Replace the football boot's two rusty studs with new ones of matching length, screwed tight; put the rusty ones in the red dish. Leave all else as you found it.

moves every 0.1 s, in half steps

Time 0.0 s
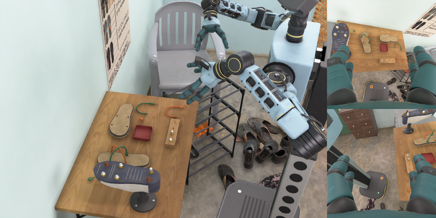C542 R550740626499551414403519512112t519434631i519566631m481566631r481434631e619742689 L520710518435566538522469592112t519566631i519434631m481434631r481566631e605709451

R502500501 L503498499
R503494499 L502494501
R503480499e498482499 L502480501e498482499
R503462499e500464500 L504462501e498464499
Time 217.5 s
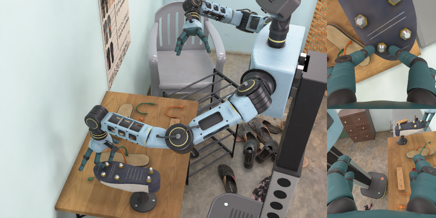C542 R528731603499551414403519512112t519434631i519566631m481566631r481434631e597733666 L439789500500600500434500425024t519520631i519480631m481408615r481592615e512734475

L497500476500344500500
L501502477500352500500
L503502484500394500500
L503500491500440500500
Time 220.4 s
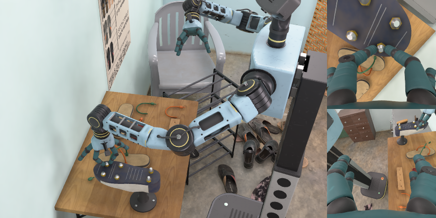C542 R528731603499551414403519512112t519434631i519566631m481566631r481434631e597733666 L441789501499600500405499468012t519513633i519484632m481408615r481592615e513734472

L530502497501654498500
L530502493501652498500
L527502488501652498500
L525502483501652498500
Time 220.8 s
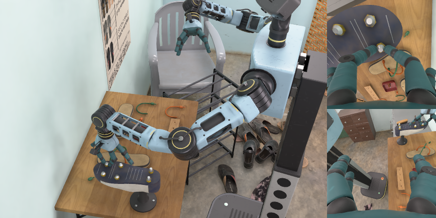C542 R528731603499551414403519512112t519434631i519566631m481566631r481434631e597733666 L445789501499600500413500550012t519512633i519484632m481408615r481592615e515733467

L520502479501652498500
L515502475500652500500
L509502473500652500500
L503502472500654500500
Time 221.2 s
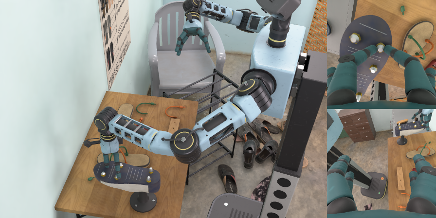C542 R528731603499551414403519512112t519434631i519566631m481566631r481434631e597733666 L448789498499600500490500599012t519512633i519484633m481408615r481592615e517730462

L497502472501654498500
L492502474499652497500
L487502477498652499500
L484502480500644500500
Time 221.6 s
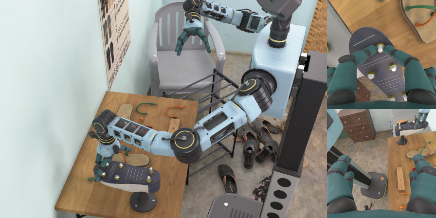C542 R528731603499551414403519512112t519434631i519566631m481566631r481434631e597733666 L447789494500600500568500574012t519511633i519484633m481408615r481592615e516728461

L487502487500606500500
hold
hold
L499502497
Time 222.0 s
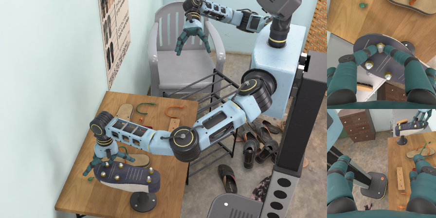C542 R528731603499551414403519512112t519434631i519566631m481566631r481434631e597733666 L445789492500600501593500536011t519511633i519484633m481408615r481592615e515727462

hold
hold
hold
L501486498t500496499i500504499m500538516r500462516
L501474498500494500500
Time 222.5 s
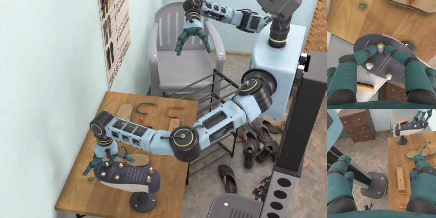C542 R528731603499551414403519512112t519434631i519566631m481566631r481434631e597733666 L445789492500600500594500535010t519511632i519485632m481413618r481588618e515727462

L508474501500454500500
L515482507500406500500i500501499m500520503r500480503e506508496
L521490513500370500500m500515501r500486501
L520496517500352500500m500513500r500487500
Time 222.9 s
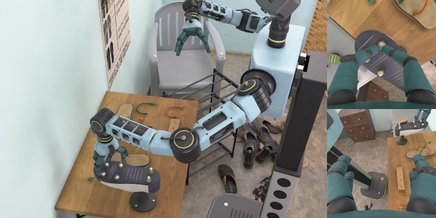C542 R528731603499551414403519512112t519434631i519566631m481566631r481434631e597733666 L446786493500600500573500569004t519508632i519488631m481448631r481552631e516728461

L516498522500348500500m500513500r500487500
L509498524500346500500m500513500r500488500
L504498525500346500500m500513500r500488500
L498500525500344500500m500512500r500488500
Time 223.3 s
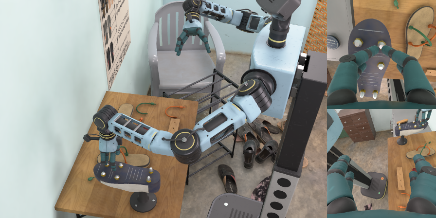C542 R528731603499551414403519512112t519434631i519566631m481566631r481434631e597733666 L448786497500600500496500600004t519508632i519488631m481463631r481538631e516729462

L494498523500344500500m500512500r500488500
L491498522500344500500m500512500r500488500
L485498518500344500500m500511500r500488500
L483500513500344500500t500512499i500493500
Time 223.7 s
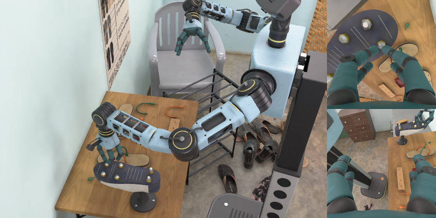C542 R528731603499551414403519512112t519434631i519566631m481566631r481434631e597733666 L446786500500600500421500562004t519508632i519488631m481476631r481525631e515731466

L480500508500346500500r500495500
L478498503500346500500
L478498497500346500500t500504500
L479498493500344500500i500498500e491508535
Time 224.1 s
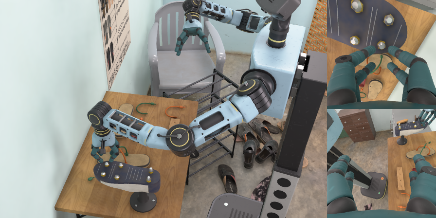C542 R528731603499551414403519512112t519434631i519566631m481566631r481434631e597733666 L442786501500600500402501480022t519519631i519481631m481480631r481520631e513732471

L483498488499344502500
L486500485499352502500
L492510487497392501500
L498520493
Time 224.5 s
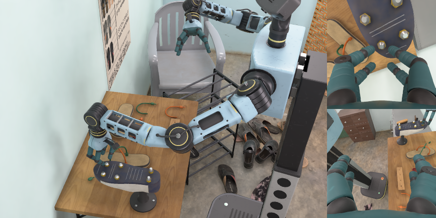C542 R528731603499551414403519512112t519434631i519566631m481566631r481434631e597733666 L439786499500600500446500416023t519519631i519480631m481481631r481520631e512733474

L501524496500476500500
L503520499
hold
hold
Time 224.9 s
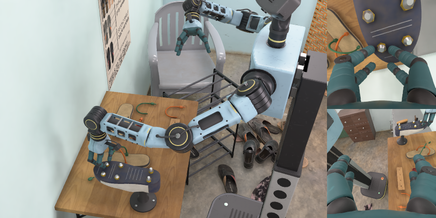C542 R528731603499551414403519513112t519434631i519566631m481566631r481434631e597733666 L439789499500600500455500411023t519519631i519480631m481481631r481520631e512734475

hold
hold
Lt500495500i500505500m500504500r500495500
hold
Lt500495500m500504500r500495500
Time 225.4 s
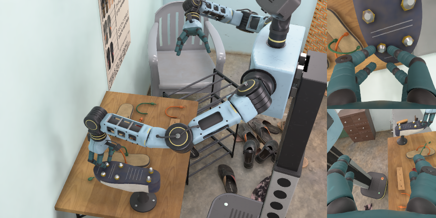C542 R528731603499551414403519512112t519434631i519566631m481566631r481434631e597733666 L439790499500600500455500411020t519517631i519482631m481482631r481518631e512734475

Lt499500500i500505500m500504500r500495500
Lt500501500i500502500m500504500r500495500
Li500500499m500504500r500495500
Lm500504500r500495500
